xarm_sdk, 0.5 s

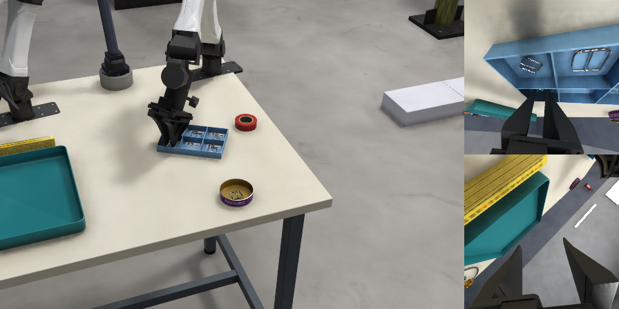R 268 -366 129, 85 37 -37, -11 81 58, 75. L 384 14 16, 26 -47 -84, 87 49 0, 19. Camera 1550 -460 905, -70 40 -60, 48 88 3
right.set_servo_cartesian([268.2, -366.4, 129.1, 122.8, 46.7, 138.9])
right.set_gripper_position(850)
left.set_servo_cartesian([384.5, 14.2, 15.6, -179.9, 32.5, 119.6])
left.set_gripper_position(212)

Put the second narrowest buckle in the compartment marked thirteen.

right.set_servo_cartesian([268.3, -366.4, 129.2, 122.8, 46.8, 138.9])
left.set_servo_cartesian([380.9, 17.1, 22.8, -179.3, 31.0, 119.9])
left.set_gripper_position(171)
